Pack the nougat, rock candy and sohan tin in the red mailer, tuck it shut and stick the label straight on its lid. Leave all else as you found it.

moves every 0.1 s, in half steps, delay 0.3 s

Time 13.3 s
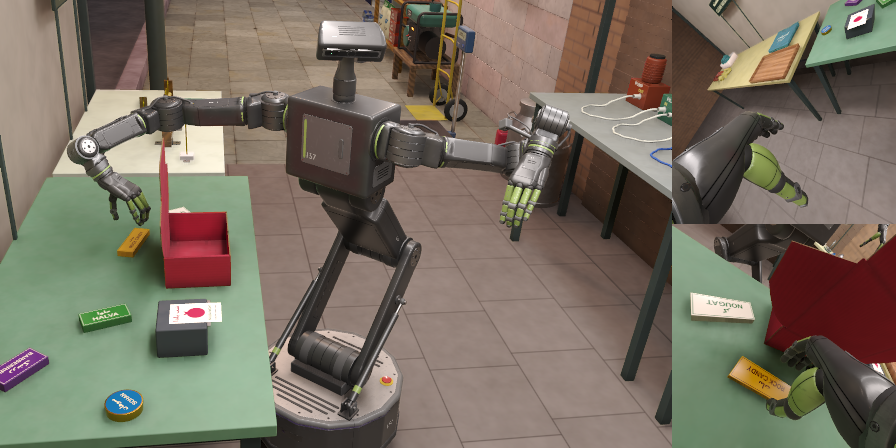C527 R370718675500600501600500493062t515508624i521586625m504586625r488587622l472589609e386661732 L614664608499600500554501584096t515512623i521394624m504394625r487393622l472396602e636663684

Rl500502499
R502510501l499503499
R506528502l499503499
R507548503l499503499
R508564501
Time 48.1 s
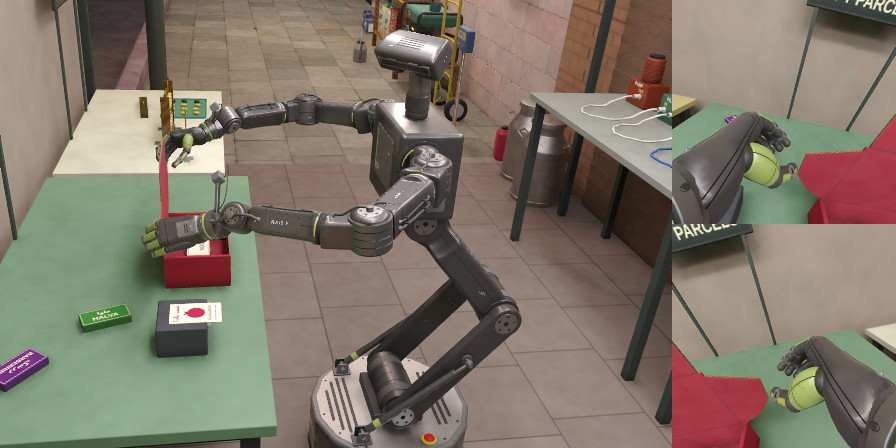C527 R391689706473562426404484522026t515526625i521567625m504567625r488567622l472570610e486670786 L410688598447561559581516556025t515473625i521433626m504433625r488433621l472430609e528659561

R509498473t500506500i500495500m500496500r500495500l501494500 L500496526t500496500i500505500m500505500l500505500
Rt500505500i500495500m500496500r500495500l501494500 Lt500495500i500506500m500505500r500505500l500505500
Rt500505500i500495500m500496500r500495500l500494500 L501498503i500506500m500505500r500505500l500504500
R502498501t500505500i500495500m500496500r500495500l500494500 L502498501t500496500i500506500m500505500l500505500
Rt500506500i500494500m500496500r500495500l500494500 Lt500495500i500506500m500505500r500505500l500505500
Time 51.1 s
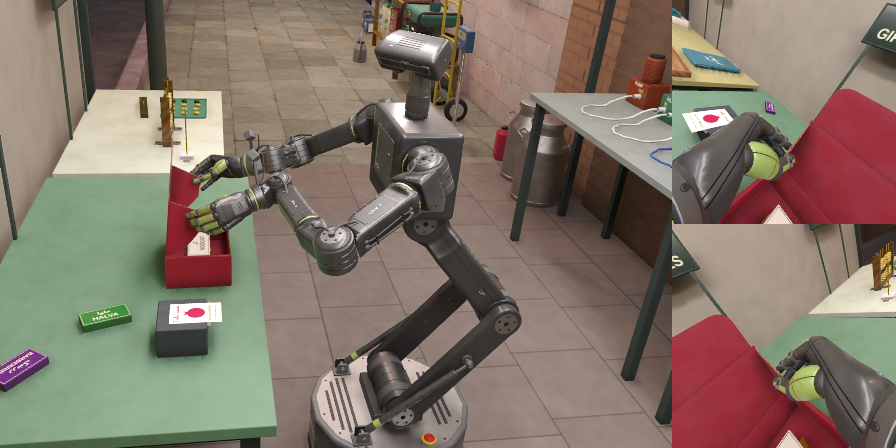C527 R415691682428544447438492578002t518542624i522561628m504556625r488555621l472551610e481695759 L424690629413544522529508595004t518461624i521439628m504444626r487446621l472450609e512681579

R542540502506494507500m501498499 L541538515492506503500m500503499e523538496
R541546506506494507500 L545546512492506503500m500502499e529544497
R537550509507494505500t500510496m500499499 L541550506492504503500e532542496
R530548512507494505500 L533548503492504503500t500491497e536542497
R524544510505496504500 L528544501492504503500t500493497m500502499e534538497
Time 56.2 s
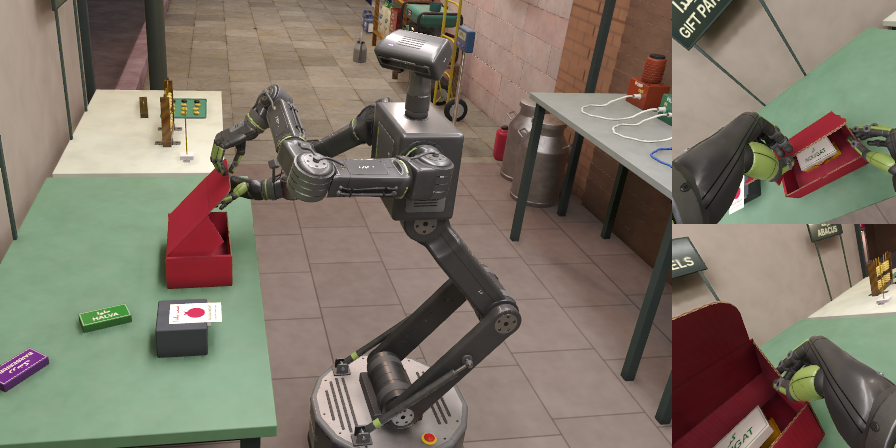C527 R428708687425540447436480575002t517539625i522558627m504554624r488555621l472551610e490702768 L442672661490600502598509520005t515463624i521443626m504443625r487443622l472441609e497647595

Re500500500 L528560505496500526500t500497500e505532489
Re500500500 L523560503495500528500e503530493
Rt500509497i498489496 L516548502494502526500t501495499
R504496500t500503499i499496499 L510520502498502516500
Rt500499500i500501500m500501500r500501500l500501500 L506494500500500506500
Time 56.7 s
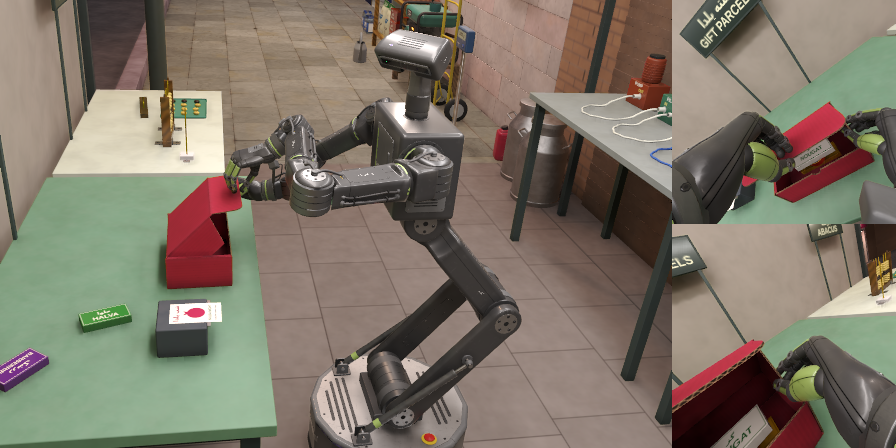C527 R427709687425541447436480575002t516539625i522557627m504554624r488555621l472551610e490702768 L448687662466594497592534519005t515464625i521443626m504443625r487443622l472441609e498655592

Rt500497500i501504500m500504500r500504500l500504500 L511490500t500501500
R504498502t501500500i501501500m500501500r500501500l500501500 L513498501500500500500
R506500502t500498500i500502500m500503500r500503500l500503500 L511502500
R507500505t500494500i500505500m500506501r500506500l500506500 L506502500
R511498520501500498500t499482499i500515499m500517501r500516501l501523500e504490521 L504500500
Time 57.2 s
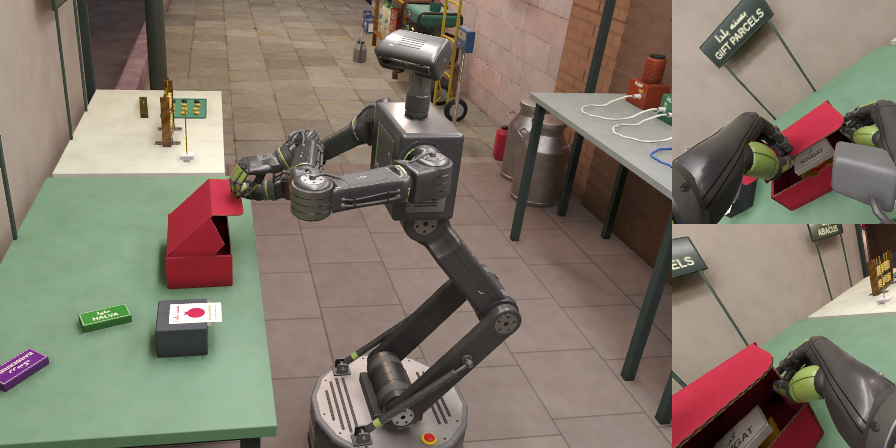C527 R428708687426540447436480574007t516536625i522560627m504556624r488557621l472553610e491702768 L450687662461592496590539518004t515462624i521443626m504443626r487443622l472441609e498656592

R512494539500496496500t499496499i499502499m500505501r500504501l500508500e510478545
R498476564500492489500t499489499i499509499m500512501r500511501l501513499e517454576
R476454579498486484500t500497499i499501499m500504500r500504500e521428593
R460434566498480480500t500485499i500515499m500515500r500517500l501516500e514414583 Lm499502499
R454422539497478475500t500498500i500503500m500503500r500504500l500509501e500416554
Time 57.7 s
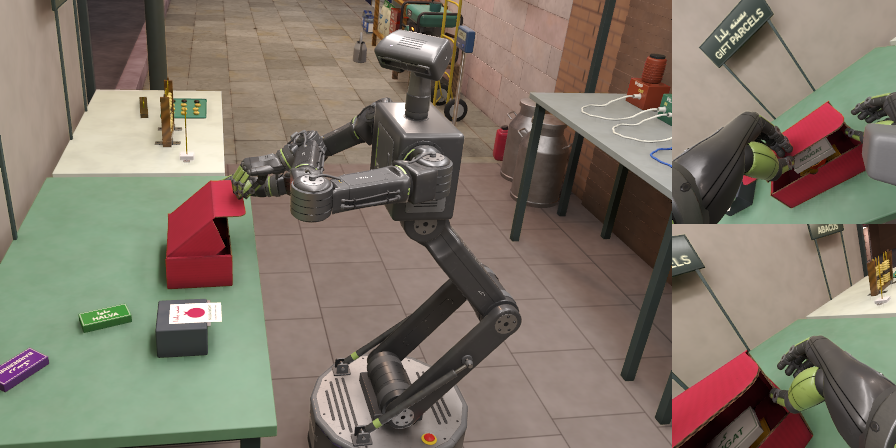C527 R429707696429544445433483572026t515526625i521567626m504567625r488567622l472567610e493697778 L450688662461592496590539518004t515463624i521443626m504443626r487443622l472441609e498657592

R451414497496478472500t500488500i500512500m500513500r500513500l500513500e477430514
R452412465496478472500t500496500i500504500m500505500r500504500l500504499e455444477
R455418445497480475500t500484500i500516500m500517500r500516500l500510498e445454456
R462426439498482480500t500478499i500523499m500523500r500523499l500515495
R471440445498486484500m500520500r500519499l500516495
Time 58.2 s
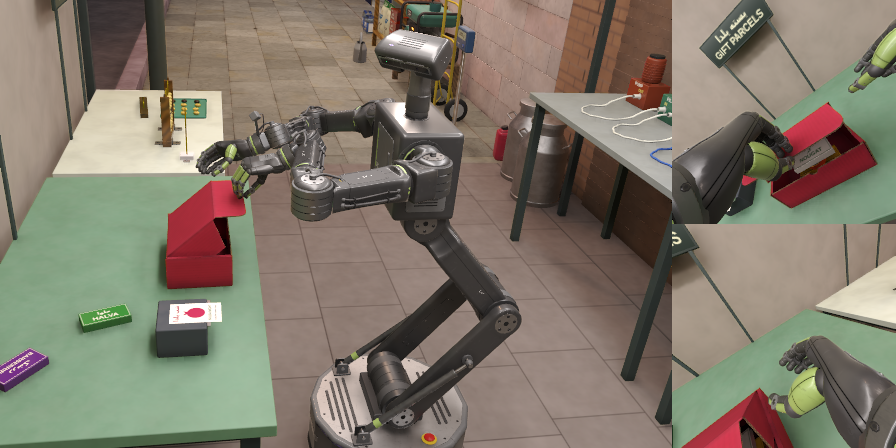C527 R417687701453555431418502558055t515512624i521581626m504582625r488584622l473585610e490677788 L450688663461592496590539518004t515463624i521443626m503444625r487443622l472441609e498657592

R475454449498488484500t500487499 Lm501500500
R469460438497486481500l500505497
R463464420496482477500 Lm501500500
R464488408497478475500
R469518405497478475500 Lm500499500
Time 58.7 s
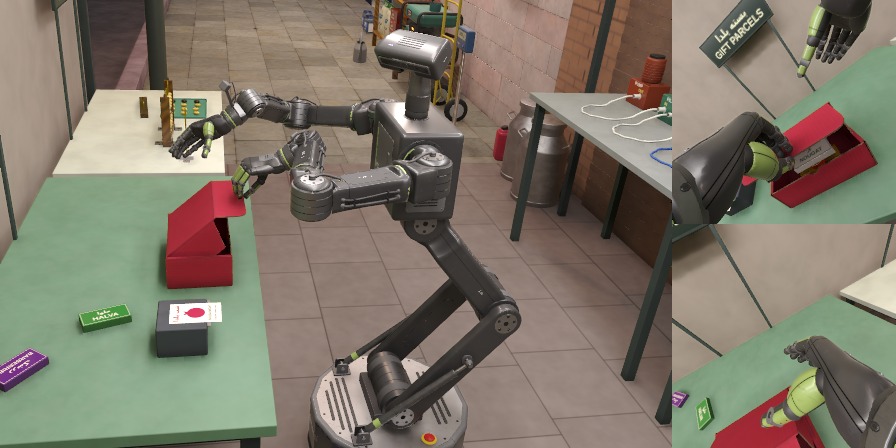C527 R408672685474560424413519545096t515490624i521604625m504604626r488604621l473600605e477668773 L450688663461592496590539518004t515463624i521443626m504444625r487443622l472441609e498657592

R477550413497480475500
R484572422496482477500e486512423
R490586433497484481500
R494592441498486484500 Lm500499501
R499598450497488486500
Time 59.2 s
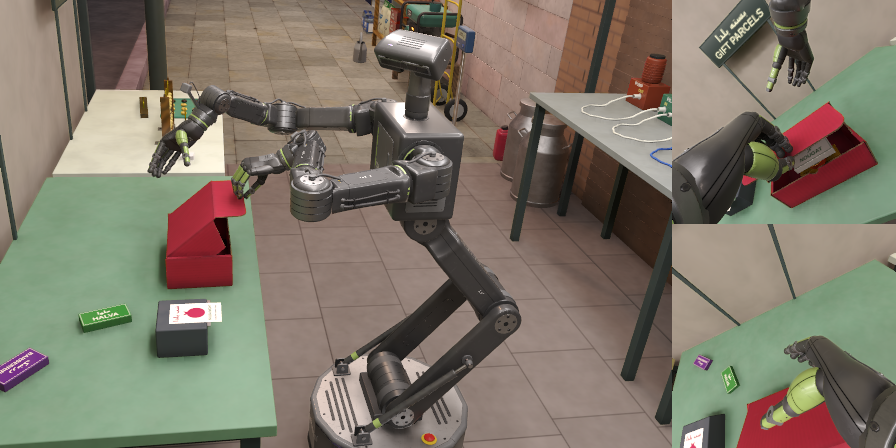C527 R401679661505560420413542525096t515490624i521604625m504605626r488605621l473600605e469666749 L450688662461592496590539518004t515463624i521443626m504444625r487443622l472441609e498657592

R501594455498490488500 Lt499499500
R503576467499494491500
R503552477500496494500
R502524490
R503506497 Lm500499501
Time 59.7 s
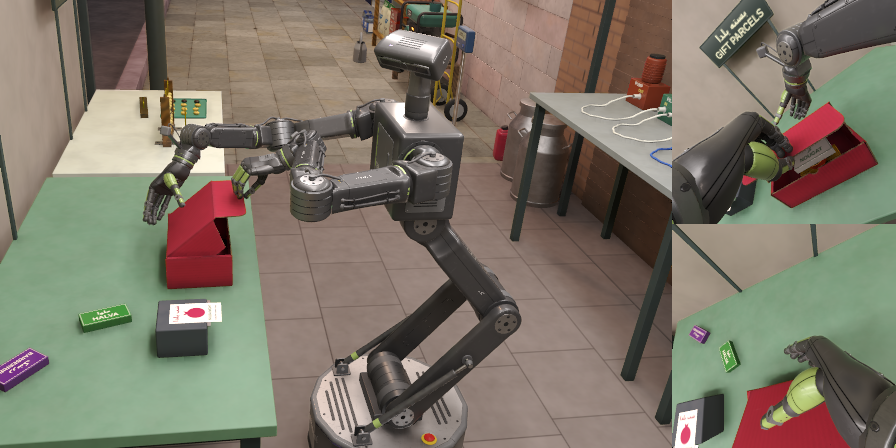C527 R401703647522556420417553515096t515490624i521604625m504605626r488605621l473600605e470674733 L450688662461592496590539518004t515463625i521443626m504444625r487443622l472441609e498657592

hold
R501498503500500500500
Lm500498501
hold
hold
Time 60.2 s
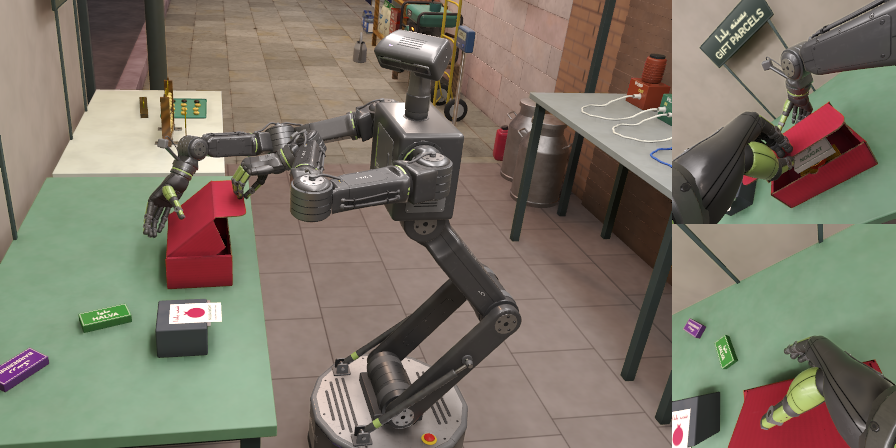C527 R401707646523556420417554514096t515490624i521604625m504605626r488605621l473600605e470676731 L450688662461592496590539518004t515463625i521443626m504444625r487443622l472441609e498657592

Lt500500499
R506500500
R514504502 Lm499499501
R520506504 L500506500499500508500
R523508503 L498518499496500520500
R519506501 L498526499494500530500t501499501
Rl498502499 L496530498493500534500e497520507
